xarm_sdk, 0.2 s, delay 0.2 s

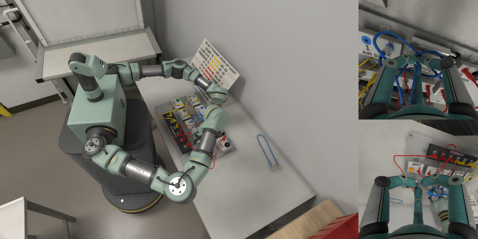R 487 -150 230, -6 13 -99, -7 99 13, 11, tips 0 -12 130, 15 8 130, -11 6 130. L 595 88 58, -1 3 -100, 93 -36 -2, 7, tips 0 11 144, 10 -6 144, -9 -6 143. Base. Camera 328 -582 1044, 5 57 -82, 100 -9 0
right.set_servo_cartesian([487.2, -150.0, 229.6, 172.5, -2.7, -175.5])
right.set_gripper_position(68)
right.move_thumb(0.0, -12.1, 129.9)
right.move_index(14.6, 7.6, 130.3)
right.move_middle(-10.8, 6.1, 130.3)
left.set_servo_cartesian([595.0, 88.2, 58.1, -178.7, -1.6, 68.6])
left.set_gripper_position(41)
left.move_thumb(0.0, 11.2, 143.9)
left.move_index(10.5, -6.3, 143.7)
left.move_middle(-8.6, -6.4, 143.1)
base.move(0.0, 0.0, 0.0)

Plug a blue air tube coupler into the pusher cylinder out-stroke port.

right.set_servo_cartesian([488.8, -149.8, 229.0, 172.5, -2.7, -175.5])
right.set_gripper_position(0)
right.move_thumb(1.0, -9.7, 128.3)
right.move_index(4.4, -0.2, 123.2)
right.move_middle(-6.5, 9.2, 129.2)
left.set_servo_cartesian([595.0, 89.0, 57.4, -178.3, -1.6, 68.5])
left.set_gripper_position(102)
left.move_thumb(0.0, 21.4, 145.9)
left.move_index(17.6, -10.3, 145.8)
left.move_middle(-17.8, -10.4, 146.3)
base.move(0.0, -0.2, 0.0)
